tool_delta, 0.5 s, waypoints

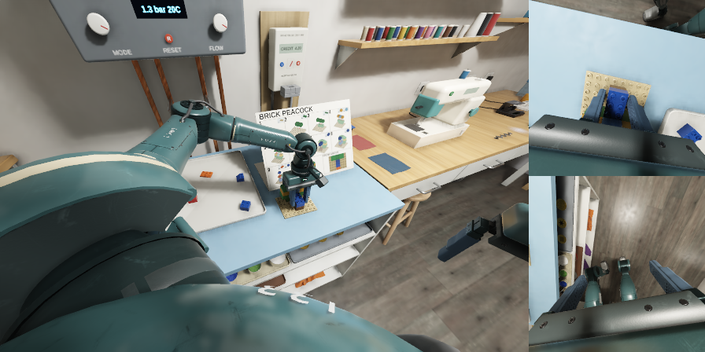R 348 293 91, 0 100 0, 73 0 -68, 110. L 122 478 403, 5 99 -13, -95 0 -30, 39. Base. Head 43 42. Camera 1301, 0 67 74, 100 0 0

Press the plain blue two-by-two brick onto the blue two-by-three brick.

R500500500 L504501480500500500506 B500500500 E499500
